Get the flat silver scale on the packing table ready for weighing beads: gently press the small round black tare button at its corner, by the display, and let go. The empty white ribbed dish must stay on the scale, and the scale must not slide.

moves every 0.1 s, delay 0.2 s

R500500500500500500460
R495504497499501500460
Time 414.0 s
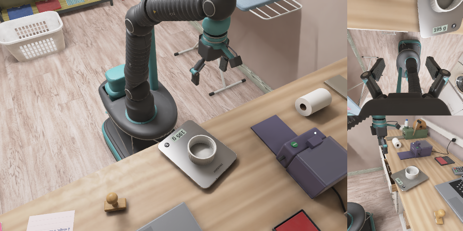C551 R527633395500600500417500445096e470623457

R488510493498502499460
R479514487496503498500
R472517481495505497460
R466518477494506497460
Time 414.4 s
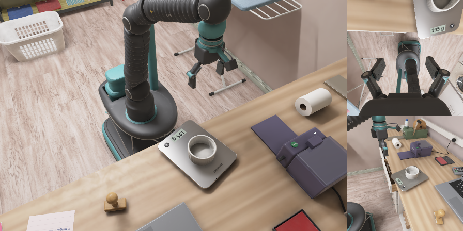C551 R523636393501600498415500447090e468622459

R463518473493506497460
R463518470492506497460
R464518467492507497472
R468520465493507497500
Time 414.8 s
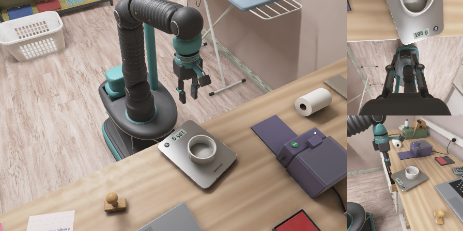C551 R508644382505599489411500454018e460621466

R472522462493506497500
R480522463493506497500
R488520467493506498500
R496517473495504498500
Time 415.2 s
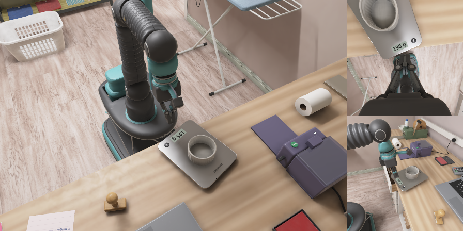C551 R495653367509597478407500463000e457620468

R501513480496503499500
R502508488
R502503495
hold
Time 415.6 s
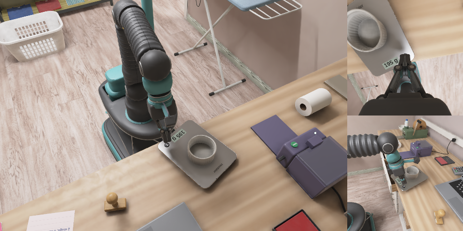C551 R493660357509595471405500468000e458621464

hold
hold
R500501500
R500503500
R500505500
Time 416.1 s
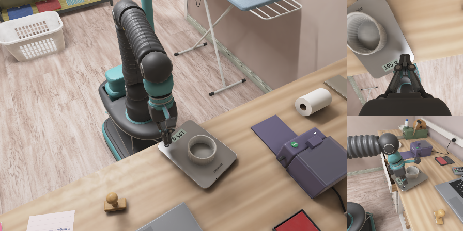C551 R494660356509595471405500468000e458621463

R500506500
R500506499
R500505499
R500505499
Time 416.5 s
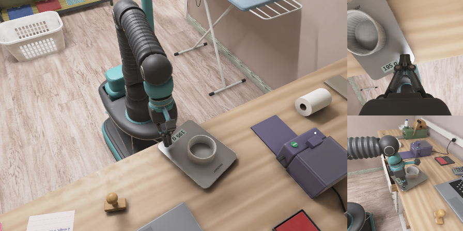C551 R494663356509595471405500468000e458621463

R500506499
R500506499
R500506500
R500505500
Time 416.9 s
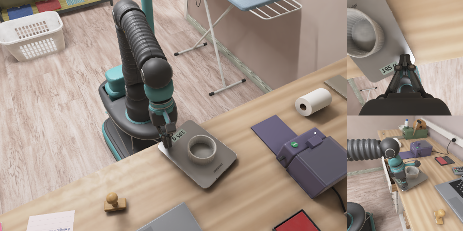C551 R494665355509595471405500468000e458621463

R500504499
R501504499
R501505499
R501507499
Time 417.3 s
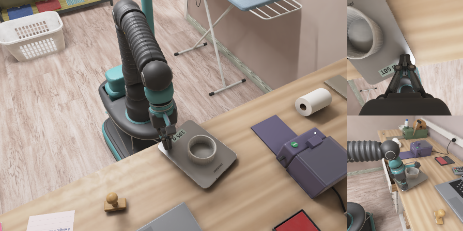C551 R494667355509595471405500468000e458621463

R500500500
hold
hold
hold
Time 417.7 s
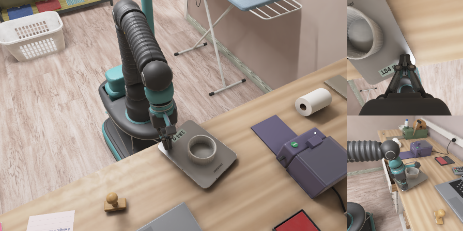C551 R494667355509595471405500468000e458621463

hold
hold
R499493502500500499540
R499486505500500499540
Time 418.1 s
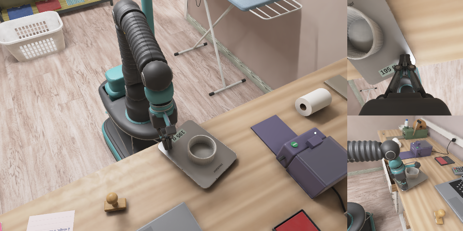C551 R494667355509595471405500468000e458621463

R497480509499500500540
R495478513500500500540
R493477519500500500540
R492480523500500500540
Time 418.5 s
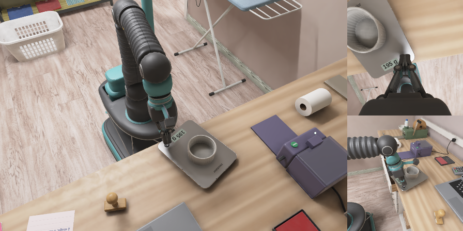C551 R493659359510595471405500468010e457620466

R492483524500500500540
R493488521500500500540
R495493516501500500540
R496495512501500500540
